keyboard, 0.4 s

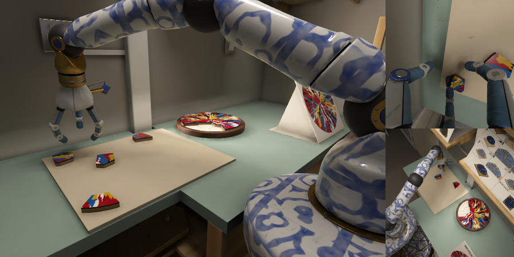R -320 220 603, -15 96 23, 36 27 -89, 68, tips 0 -42 146, 36 21 147, -37 21 147. Base. Camera 294, 0 32 95, 100 -1 0

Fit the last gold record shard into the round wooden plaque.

> a35 f23 s29 i3 q10 l2
